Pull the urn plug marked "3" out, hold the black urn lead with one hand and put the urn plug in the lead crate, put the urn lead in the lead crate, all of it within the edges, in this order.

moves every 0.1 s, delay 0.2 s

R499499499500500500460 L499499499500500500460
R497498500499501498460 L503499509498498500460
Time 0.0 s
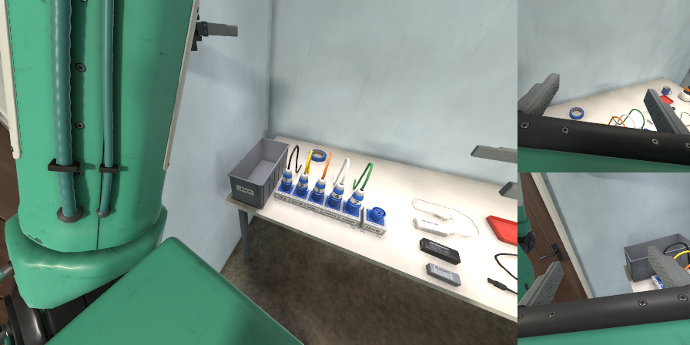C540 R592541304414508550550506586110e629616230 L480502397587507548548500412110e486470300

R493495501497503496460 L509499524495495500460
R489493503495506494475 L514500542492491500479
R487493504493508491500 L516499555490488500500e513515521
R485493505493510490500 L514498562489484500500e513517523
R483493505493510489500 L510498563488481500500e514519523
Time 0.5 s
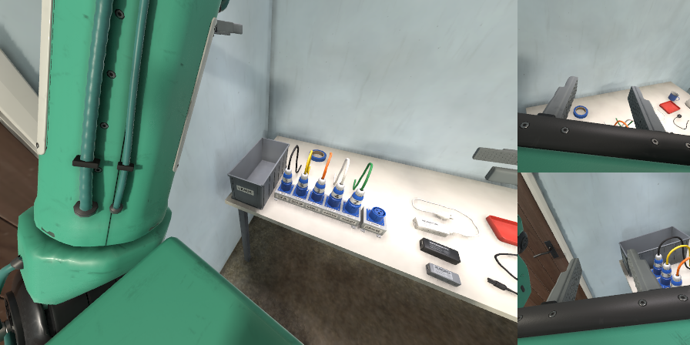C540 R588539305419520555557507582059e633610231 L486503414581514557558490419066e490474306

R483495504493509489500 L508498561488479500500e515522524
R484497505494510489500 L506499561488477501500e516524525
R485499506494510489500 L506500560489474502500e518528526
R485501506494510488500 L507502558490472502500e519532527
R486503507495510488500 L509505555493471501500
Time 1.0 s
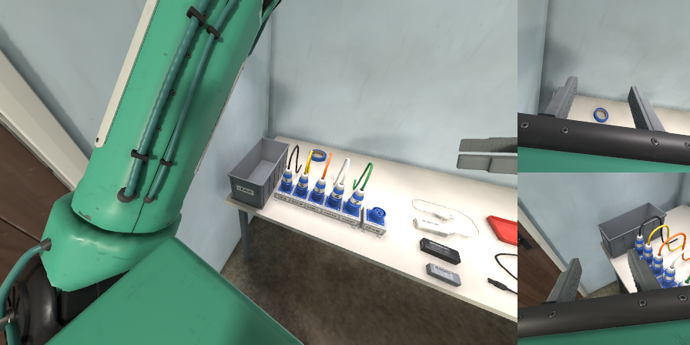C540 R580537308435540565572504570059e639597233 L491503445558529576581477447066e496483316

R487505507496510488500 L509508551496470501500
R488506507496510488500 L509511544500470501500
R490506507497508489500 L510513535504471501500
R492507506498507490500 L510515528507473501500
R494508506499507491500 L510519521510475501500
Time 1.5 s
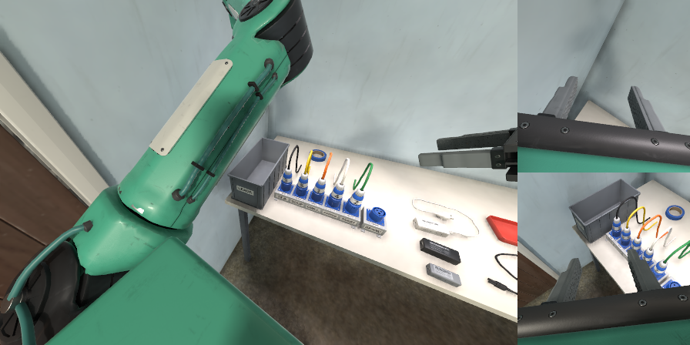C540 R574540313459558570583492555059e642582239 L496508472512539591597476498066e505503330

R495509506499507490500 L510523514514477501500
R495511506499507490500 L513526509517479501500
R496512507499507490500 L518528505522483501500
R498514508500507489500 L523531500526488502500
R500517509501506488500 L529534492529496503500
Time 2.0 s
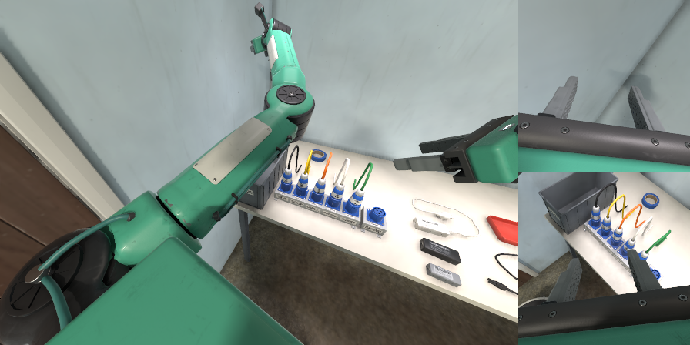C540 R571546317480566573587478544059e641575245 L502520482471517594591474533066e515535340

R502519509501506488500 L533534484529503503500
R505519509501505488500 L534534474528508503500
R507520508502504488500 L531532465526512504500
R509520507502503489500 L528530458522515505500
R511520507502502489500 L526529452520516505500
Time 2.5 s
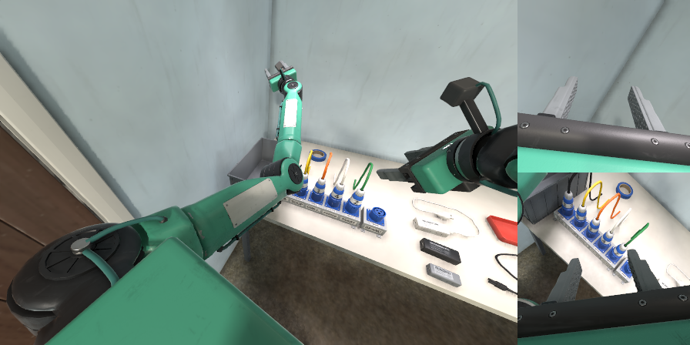C540 R573557323505566575583456534059e639572248 L520540472474465590592464512066e514590337

R514519506502500490500 L522526448518518506500
R516520505502499491500 L520526444515519508500
R517519504502499492500 L519524442512519509500
R519518503502498492500 L518523440510520510500
R521516502502497493500 L517522439508520510500
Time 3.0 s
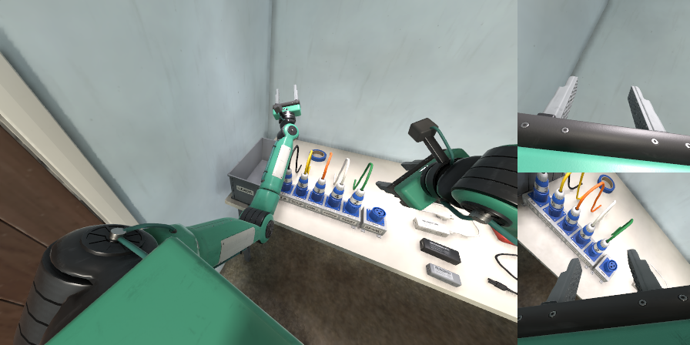C540 R582568327517561577574440531059e642577241 L532555445509439579593477472066e492628326

R522515500501496494500 L516522438506519511500
R523514499500495494500 L517524438504518512500
R523513498500495495500 L518528441502517513500
R524512497499494496500 L520534444499515513500
R525510496499494496500 L521539447498514514500
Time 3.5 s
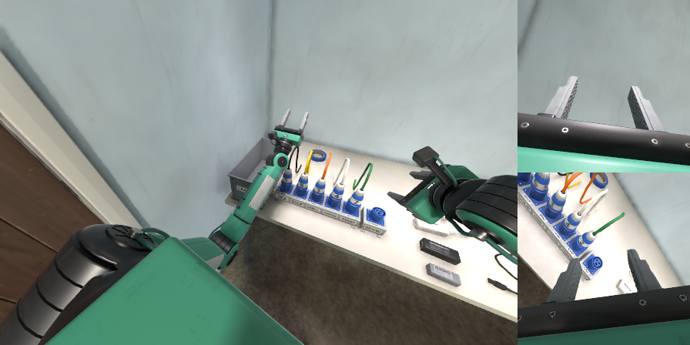C540 R593576328518558580565432535059e647580230 L541567416543439566582496443066e468642318

R526508494498494497500 L523542449497514514500
R525507494497494498500 L522544452495513515500
R525505494497494499500 L522545452494513515500
R525504492497493499500 L523545452493513514500e483507482
R525503492496494499500 L523545453492513514500
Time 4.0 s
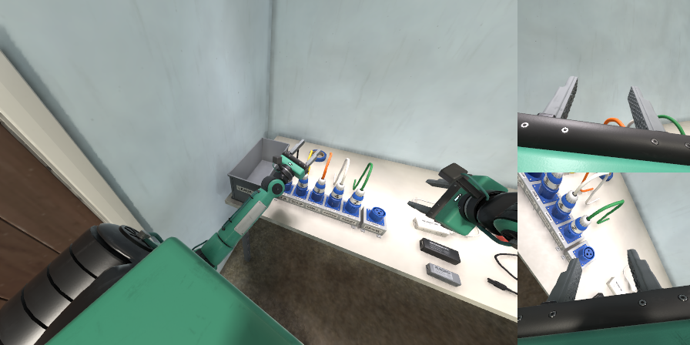C540 R607582326512560579556430545059e651581213 L552590389572459556564510424066e450650305

R524503492495494500500 L522545454491512514500
R524501492494494501500 L522546454491512514500
R525500491494495501500 L522545453491511514500
R524498491494495502500 L521544453491510514500
R524498490494495502500 L522544452490509514500e511505474
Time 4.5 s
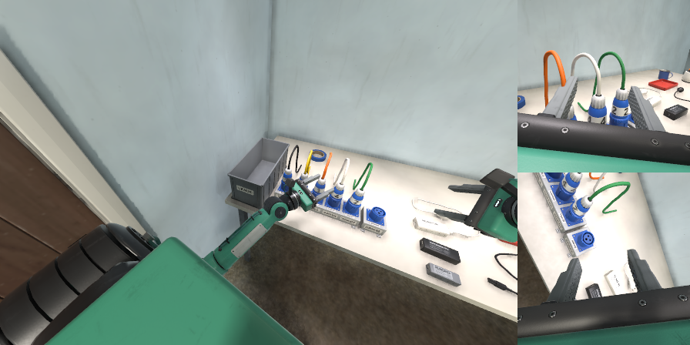C540 R621583322503567574551435557059e653577201 L565615364590488541542510410066e445655293

R524497490494495502500 L521544452490508514500e513504472
R523497490493495503500 L520544452491507515500e515504470
R518497491494496503500 L516537458492505513500e515503473
R513497493496497502500 L511528467494503510500
R507497496498498501500 L505515481496502506500
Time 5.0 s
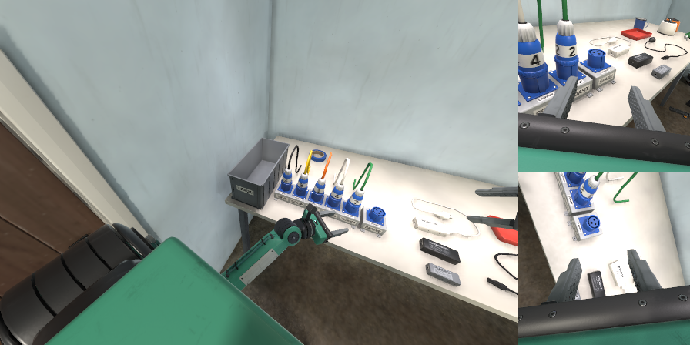C540 R634582317492575566547445568059e653573195 L577639338595518527526503404066e451658277

L501505493
hold
hold
hold
hold
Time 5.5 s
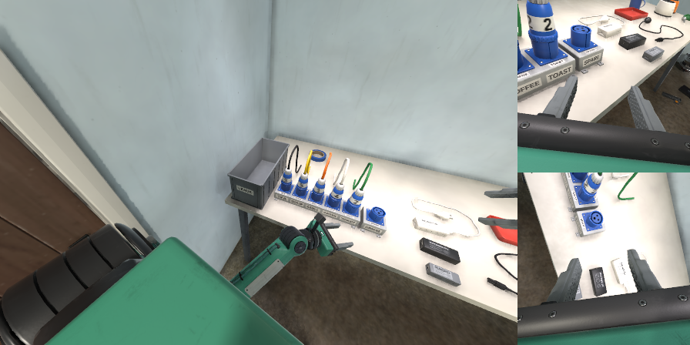C540 R637582316490576564547447571059e654573195 L579645332594526523524500403066e455658270

hold
R497498499 L498498499
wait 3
B501499502
B502495509
B505490519
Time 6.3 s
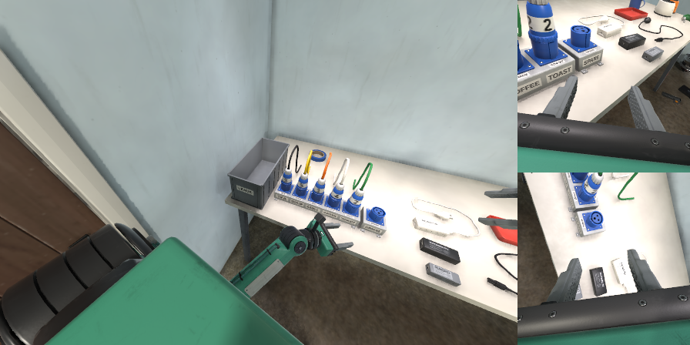C540 R637582316490576564547447571059e654573195 L579645332594526523524500403066e454658270

B508484529
B511479539
B514475548
L499499500 B517471556
B519466563
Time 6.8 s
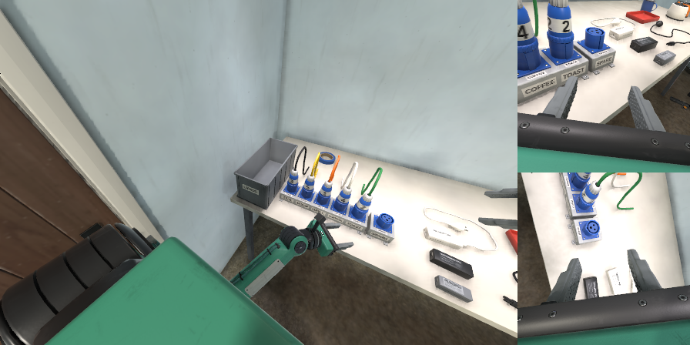C540 R637582316490576564547447571059e656573198 L579645332594526523524500403066e456658269

B521464569
B523461574
B523460577
B524459579
B524459579
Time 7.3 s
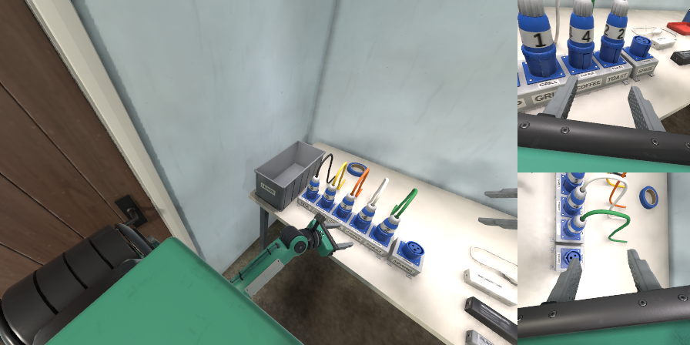C540 R637582316490576564547447571059e657573199 L579645332594526523524500403066e456658269

B524459579
B523461575
B522462572
B520465567
B518468561
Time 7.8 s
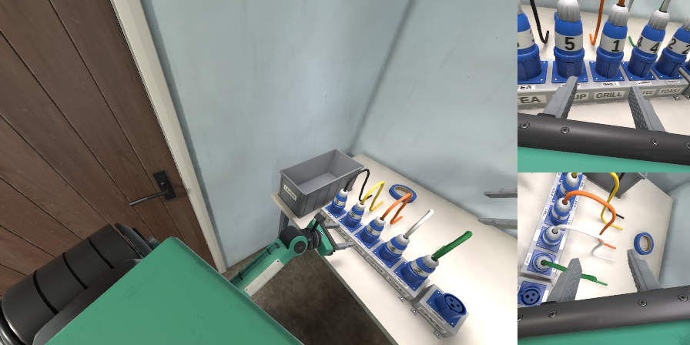C540 R637582316490576564547447571059e656573199 L579645332594526523524500403066e455658269

B515473552
B513477544
B510482534
B507487524
B504492514
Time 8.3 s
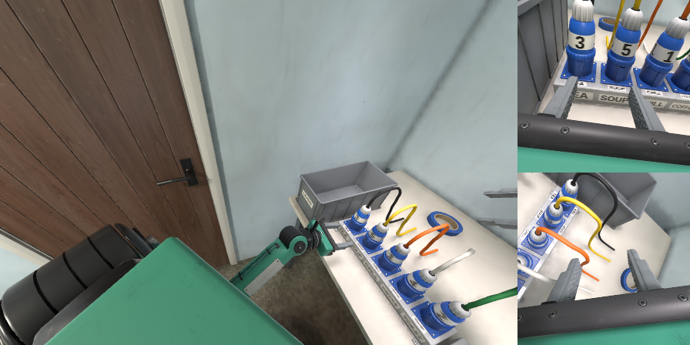C540 R636582316490576564547447571059e653573195 L579645332594526523524500403066e454658270

hold
hold
hold
hold
hold
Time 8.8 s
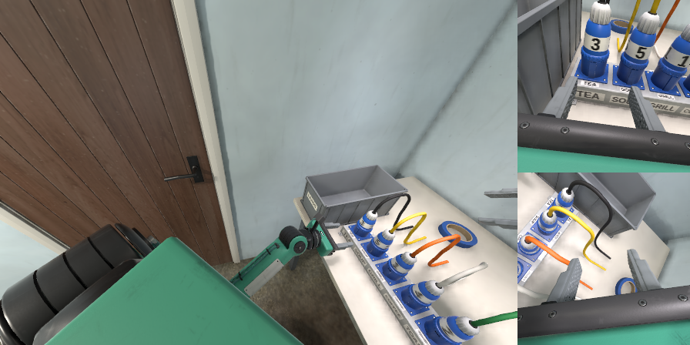C540 R637582316490576564547447571059e653573195 L579644332594526523524500403066e454658270

L515504508
L530509517500501500500
L536511520
L535510519500501500500e527494527
L531508515e524493523
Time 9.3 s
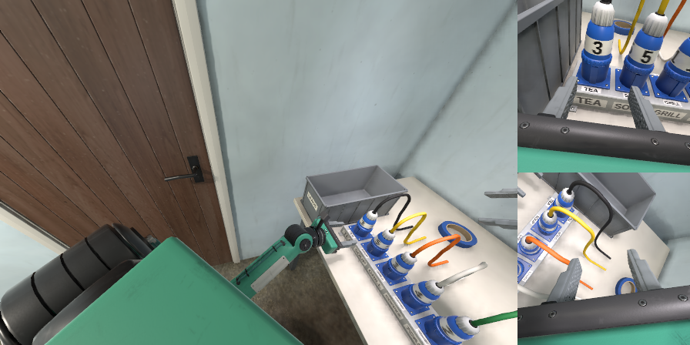C540 R637582316490576564547447571059e654573195 L586647335594526523524500403066e460657274

L526507511e523493516
L525506506e522494511
L524506505e521494510
L521505505e519493509
L515504504e515494507
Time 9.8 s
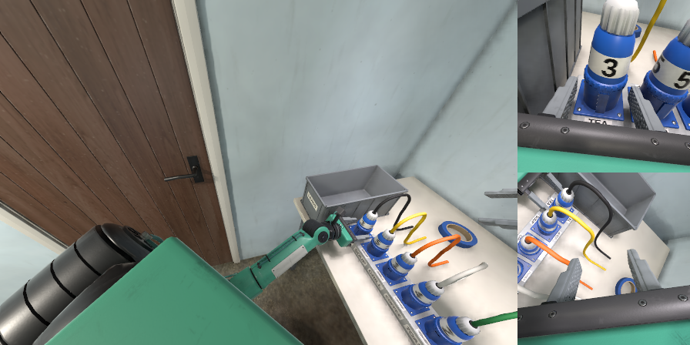C540 R637582316490576564547447571059e653573194 L603652342594526522523500403066e473654284

L508501502e509496504
Le504499502
hold
L498499500500500500493
hold
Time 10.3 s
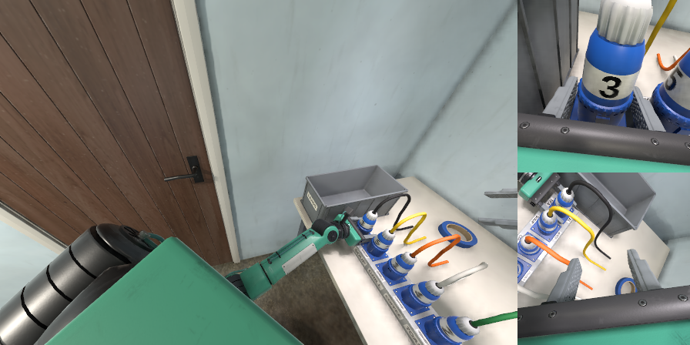C540 R637582316490576564547447571059e653573194 L610654344594526522523500403066e479652287

L499499500500500499493
hold
L499499499500501500493
hold
L498499499501500500493
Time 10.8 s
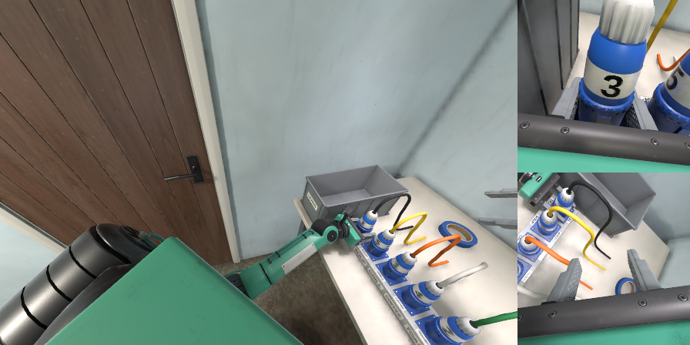C540 R637582316490576564547447571059e653572194 L610654344594526522523500403053e479652287

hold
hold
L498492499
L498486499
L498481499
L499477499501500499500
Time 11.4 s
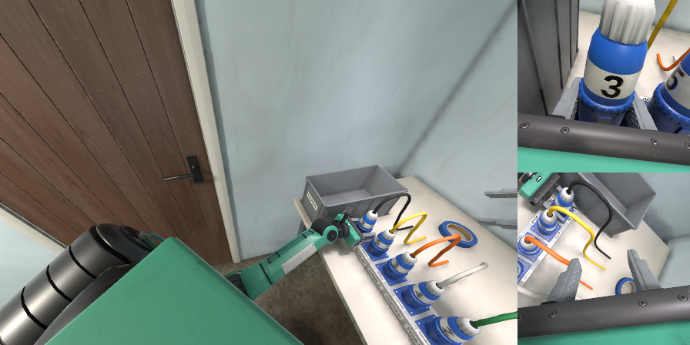C540 R637582315490576564547447571059e653572194 L610654344594527522523499403052e479652286

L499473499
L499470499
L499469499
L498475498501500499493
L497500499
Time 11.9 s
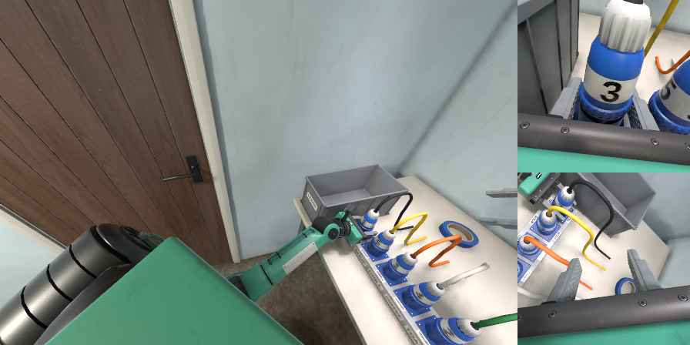C540 R636581315490576564547447571059e653572193 L610646344594524522523500403056e479652284

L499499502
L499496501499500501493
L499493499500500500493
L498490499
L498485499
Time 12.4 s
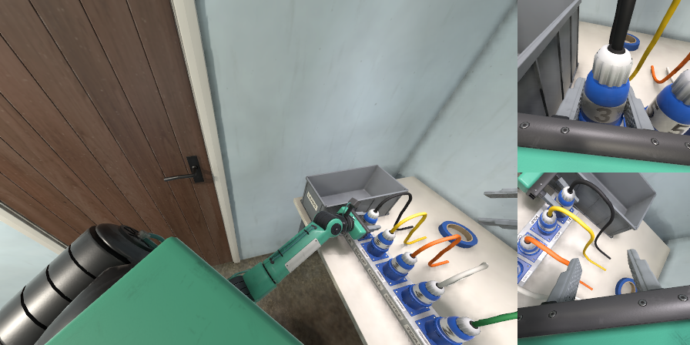C540 R637582315490576564547447571059e653572194 L610642344594527522523500403047e482651285

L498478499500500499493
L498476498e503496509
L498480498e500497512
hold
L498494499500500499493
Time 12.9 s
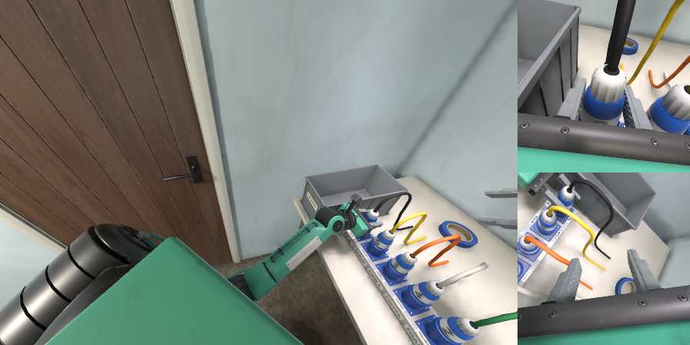C540 R636582315490576564547447571059e653572194 L610637344594527522523500403044e483651285

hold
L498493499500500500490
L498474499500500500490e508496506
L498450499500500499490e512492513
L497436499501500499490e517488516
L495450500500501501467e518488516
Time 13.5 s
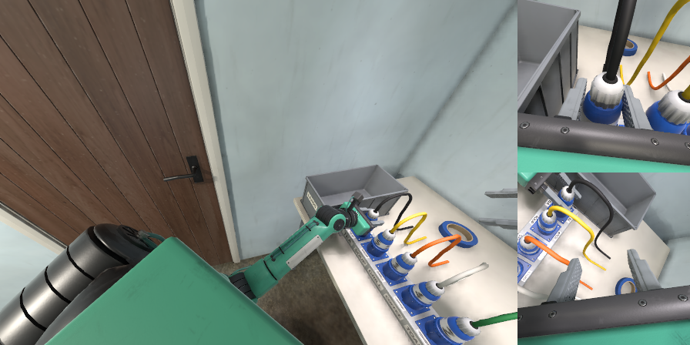C540 R636582315490577564547447571059e653572193 L610633344594527522523500403041e484650287

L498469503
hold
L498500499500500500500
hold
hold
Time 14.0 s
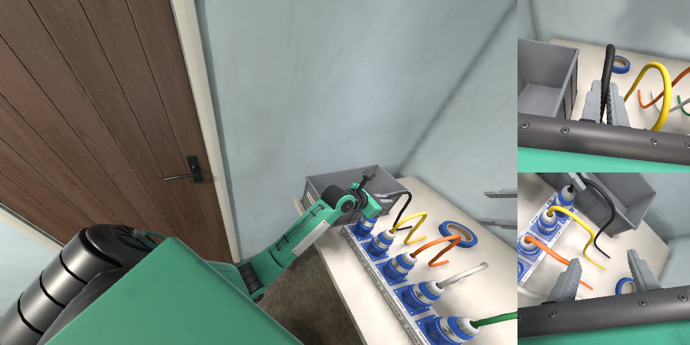C540 R636582315490577563547447571059e653572194 L610613345594527521522500402008e490646293

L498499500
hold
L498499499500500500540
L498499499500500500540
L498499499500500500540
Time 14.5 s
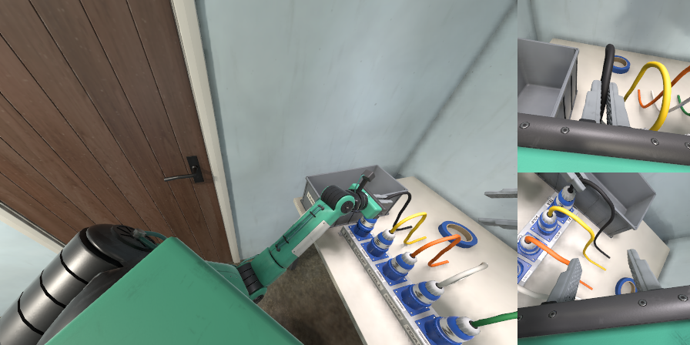C540 R636582315490576564547447571059e653573194 L610613345594527521522500402008e490646293

L498500500500500500537
hold
hold
hold
hold
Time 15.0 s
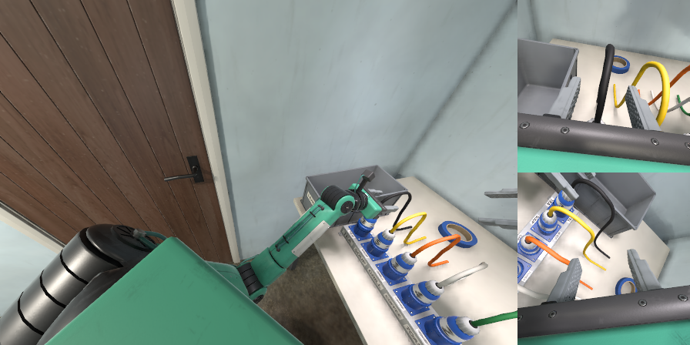C540 R637582316490576564547447571059e653573194 L610613345594527521522500402066e491646293

L499503500500500499500
L499518500501500495500
L499533499502500492500e478511492
L498539499502499490500e474511495
L498539499502499491500
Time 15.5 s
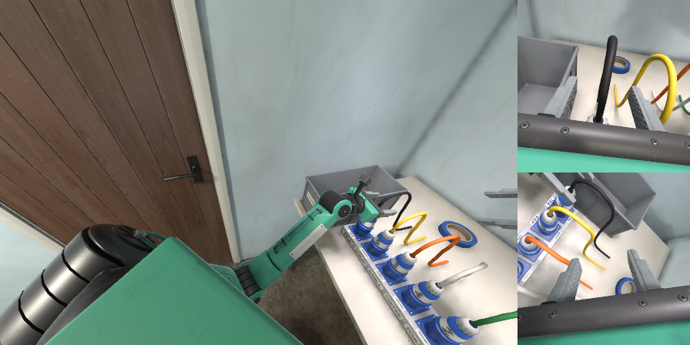C540 R637582316490576564547447571059e653573194 L610619345595523521522500402066e488647292

L499538499502500493500
L499537499
L498536500500500498500
L499533500
L499526501e490498516
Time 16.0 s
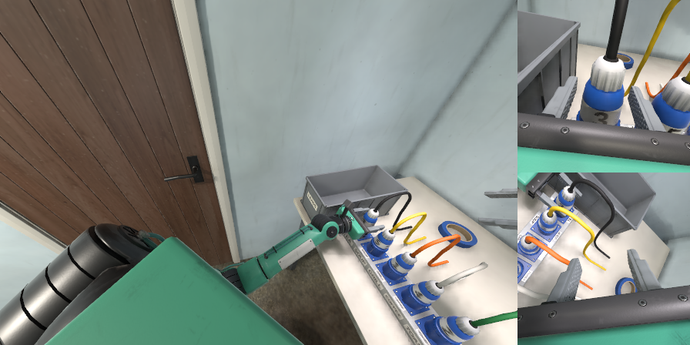C540 R637582316490576564547447571059e653573194 L610642344597510523523500403066e475652292

L499516500
L498508500
hold
hold
L499498499500500500493
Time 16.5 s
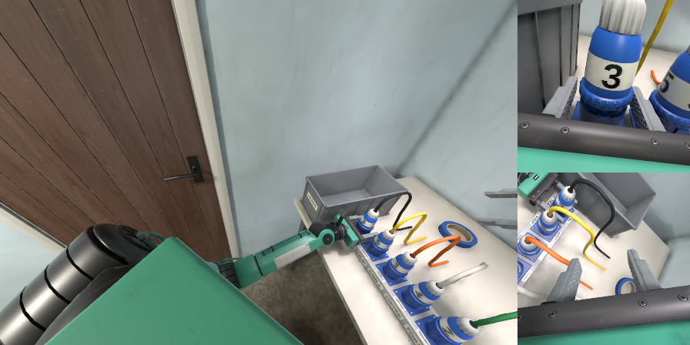C540 R637582315490576564547447571059e653573194 L610650344597510523523500403066e472651296

hold
L499499500500500500493
L498499500500500500493
L498499499500500500493
R498499499
hold
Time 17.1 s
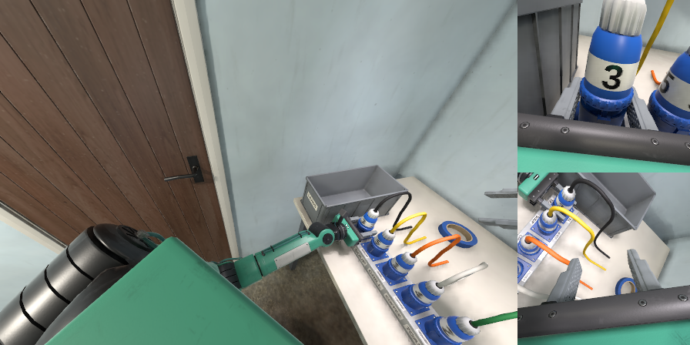C540 R637582315490576564547447571059e653573194 L610650344597510523523500403054e472651296

L498499499500500500493
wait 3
L498498500501500500493
hold
hold
L499492499
L498486499
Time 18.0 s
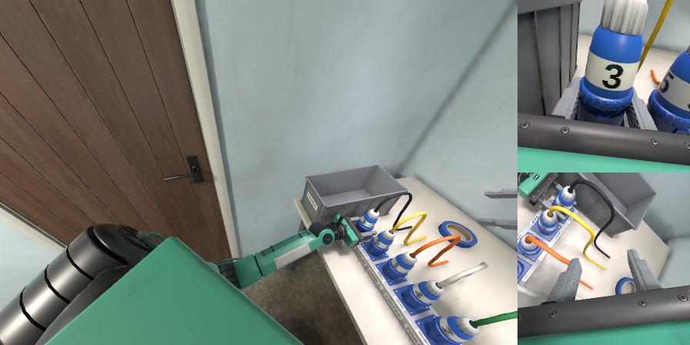C540 R637582315490576564547447571059e653573194 L610651344597511522523499403052e472651296

L498482499
L498477499
L498473499
L498469499
L498466499
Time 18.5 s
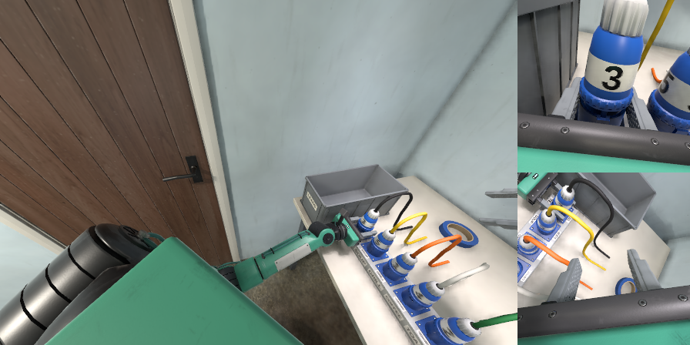C541 R636582315490577563547447571059e652572193 L609650343597513522523499403052e471652292

L498472499
L497496499499501501493
L500498501
L500495501499500500493
L499491499
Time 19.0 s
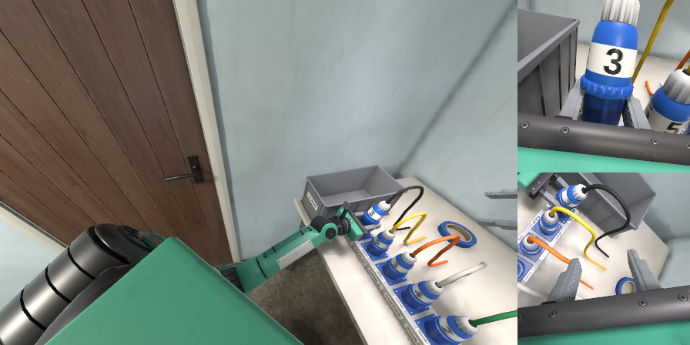C540 R637582315490576564547447571059e653573194 L610640345597510522522500402042e475652292

L498487499
L498485499
L498489499
hold
hold
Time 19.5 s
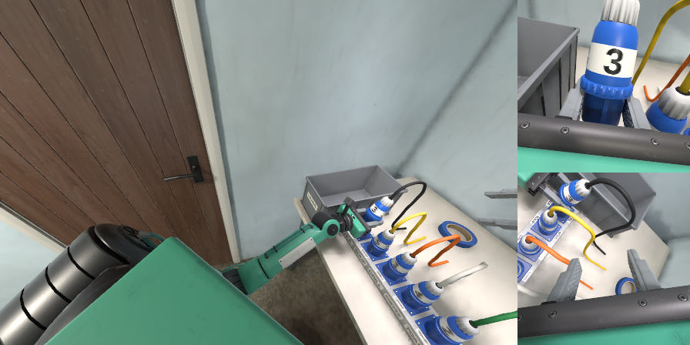C540 R637582315490576564547447571059e653573194 L610634344597510522522500403042e477652291

hold
L499478500501500500490e507497502
L499457499e516495500
L498448499e521493499
L498450499e521492502
L497450502500501499500e519490510
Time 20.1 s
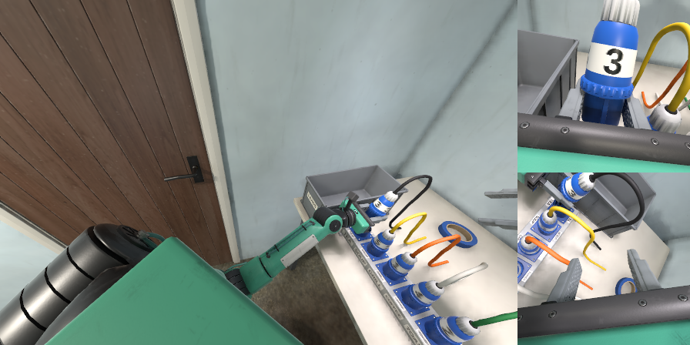C540 R637582315490576564547447571059e653573194 L610625344597511522522500403042e481651290

R498499503 L496452505500502499500e516488518
R495503515 L493455511500504499500e512486528
R493507527 L490458516500506500500e507484537
R492509534 L488461521500509500500e501481546
R492509535500501500500 L486463525500511500500e498477550
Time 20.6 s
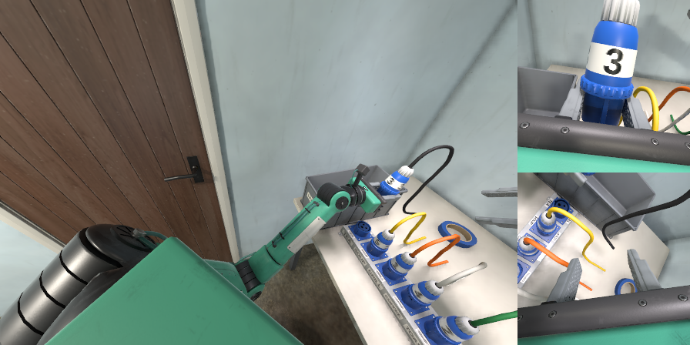C540 R636583318490576564547447571059e653573197 L609600347598510519519500402042e489646297

R492509534 L484464527500511501500e496474549
R492508533 L483464527500512501500
R492508532500501499500 L483464527500512500500
R493509533 L482465529500512500500
R492509534 L482466529500512501500
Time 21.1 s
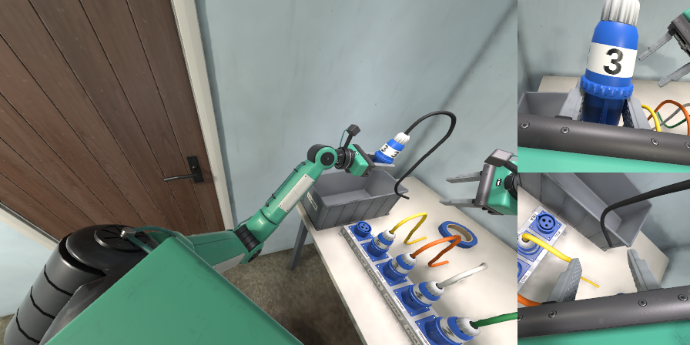C540 R633588337490577563547448571059e651576214 L602581360599513499499501400042e488633322

R492508531 L483468527500512501500
R495504518 L489479516500507500500
R498500505 L495491504
hold
hold
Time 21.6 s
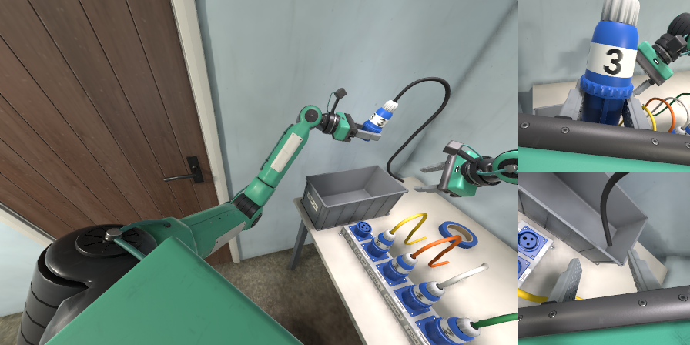C541 R630593352491577563548448571059e647578228 L594565374597514479479500402042e488617338

hold
hold
L499500500
L499500500
R498499499
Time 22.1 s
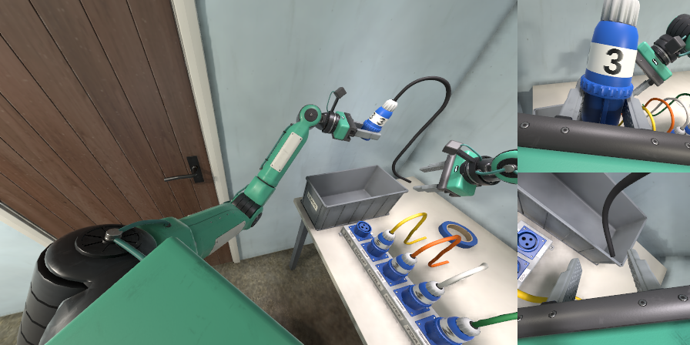C540 R630593353491577564548447570059e647578229 L594565374597514480480501402042e488617338

hold
hold
hold
hold
R499499499
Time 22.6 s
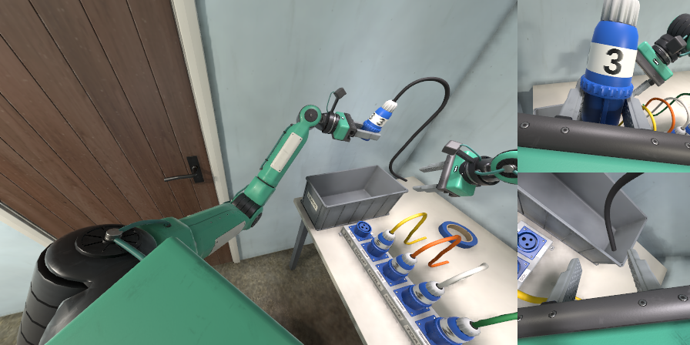C540 R630593353491577564548447570059e647578229 L594566374597514480480501402042e488617338

hold
hold
hold
R494509516501498498500
R489520531501495495500
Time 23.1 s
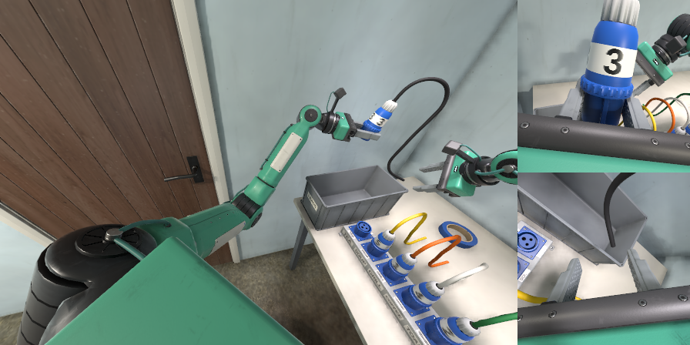C540 R630593353491577564548447570059e647578229 L594566374597514480480501402042e488617338

R488526535500495496500
R491526530500497497500
R494526524
R496523520
R497514512
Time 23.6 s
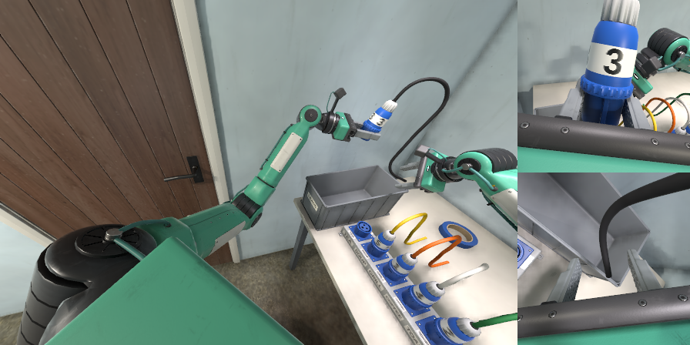C540 R626605367491577563540445573059e640582242 L594566374597514480480500402042e488617338

hold
hold
R499498498500500500460
R499499499500500500460
R499499499500500500460
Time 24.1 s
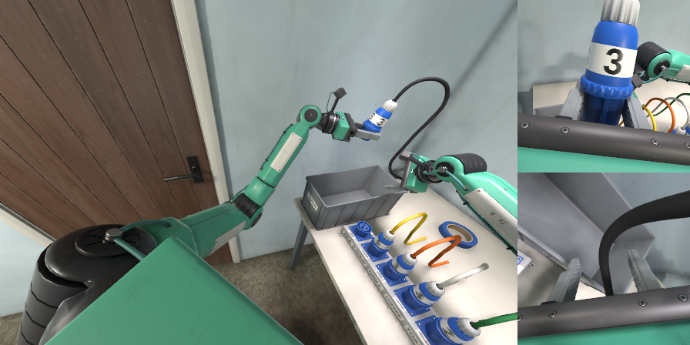C540 R625610372491577563540444573059e638584245 L594566374597514480480501402042e488617338

R499499499500500500463
hold
hold
hold
hold
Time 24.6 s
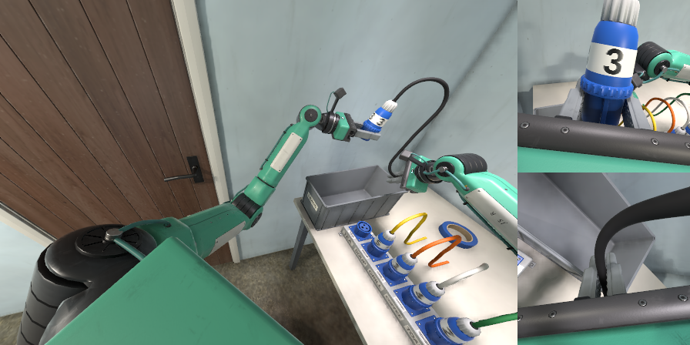C540 R625610372491577563540445573008e638584245 L594566374597514480480501402042e488617338

hold
hold
R499498499
R499498498
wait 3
R492496493497506503500 L499511500500499505500
R485493486494513506500 L500523502500497510500
R482492483493516506500 L499528503501496512500
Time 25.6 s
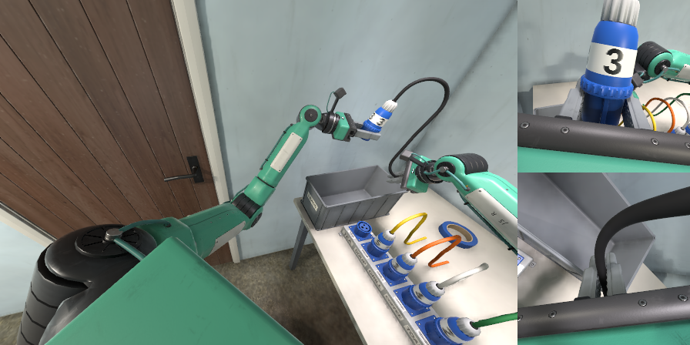C540 R625610372491577563540445573008e638584245 L594566374597514480480501402042e488617338

R482492483493515507500 L499528502501496513500
R482492483493515507500 L499528502501496514500
R482492483492515507500 L499528502502496514500
R481492483492515507500 L499528502502496514500
R481492484492515507500 L498527502502496513500
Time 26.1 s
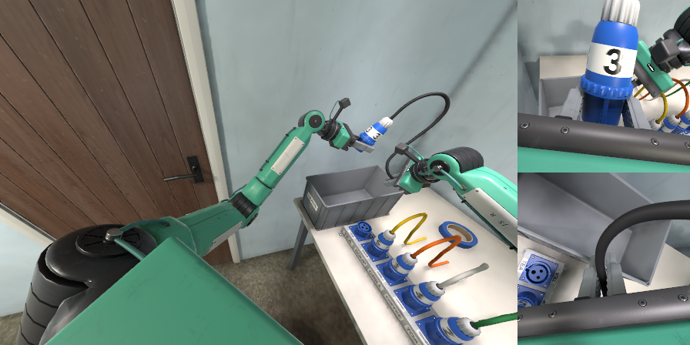C540 R617608363497584555565460565008e639582244 L595580375593534486486498401042e485617340

R481492484493516507500 L498527502502496513500
R481492483493516507500 L498527502501496513500
R481492483492515508500 L498527502501497513500
R481492483492515508500 L498527501502497513500
R481492483492515507500 L498526502502497513500
